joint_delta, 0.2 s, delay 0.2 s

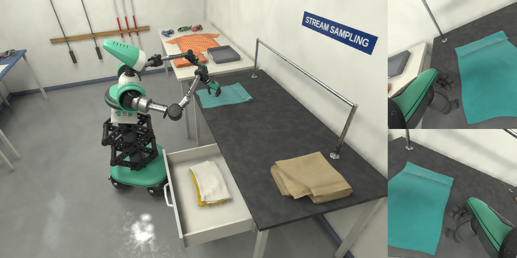R joints 84 30 -46 88 46 -93 57, 662 -137 928, -4 22 -97, 96 -26 -9, 30, tips 15 24 124, 21 69 125, 4 70 125, -13 69 122, -27 71 109. L joints 101 41 -71 87 64 -80 62, 666 156 928, -4 -23 -97, -97 -24 9, 30, tips 15 -24 124, 21 -69 126, 4 -69 125, -13 -70 122, -28 -72 109. Torso joints 142. Base. Camera 210 -1626 1830, 15 77 -62, 97 -24 -7

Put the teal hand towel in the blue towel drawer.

R526483483481490541410500t500500500i500500500m500501500r500500500l499501500 L515470500472489537390501t500501500i500500500m500500500r500500500l500500500
